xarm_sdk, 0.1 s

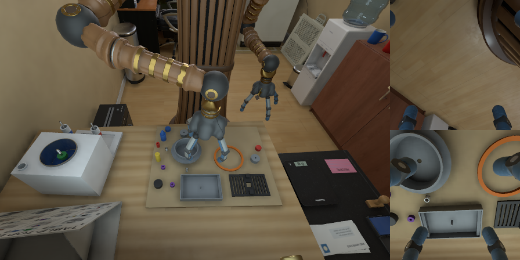R 618 -44 908, -1 -1 -100, 74 68 -1, 140, tips 0 -80 179, 79 0 179, 0 80 179, -79 0 179. L 201 323 751, 0 11 -99, 20 -97 -10, 195, tips 0 110 179, 110 0 179, 0 -110 179, -110 0 179. Base. Camera 1036 -111 1492, -65 4 -76, 1 100 4
right.set_servo_cartesian([617.6, -43.9, 908.1, -179.4, 0.1, 132.5])
right.set_gripper_position(608)
right.move_thumb(0.0, -79.7, 178.9)
right.move_index(79.3, -0.1, 179.0)
right.move_middle(-0.3, 79.7, 178.8)
right.move_ring(-79.5, -0.1, 178.7)
left.set_servo_cartesian([200.8, 323.2, 751.4, -174.0, -1.1, 11.7])
left.set_gripper_position(850)
left.move_thumb(0.0, 109.8, 178.8)
left.move_index(109.8, 0.0, 178.8)
left.move_middle(0.0, -109.9, 178.8)
left.move_ring(-109.9, 0.0, 178.8)
base.move(0.0, 0.0, 0.0)

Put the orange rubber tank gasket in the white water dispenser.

right.set_servo_cartesian([611.6, 6.4, 891.8, -179.8, 0.0, 132.6])
right.set_gripper_position(610)
right.move_thumb(0.0, -79.6, 178.8)
right.move_index(79.9, -0.1, 178.9)
right.move_middle(-0.3, 80.1, 178.8)
right.move_ring(-79.9, -0.1, 178.7)
left.set_servo_cartesian([200.7, 323.4, 751.3, -174.0, -1.1, 11.7])
base.move(0.1, 0.2, 0.0)
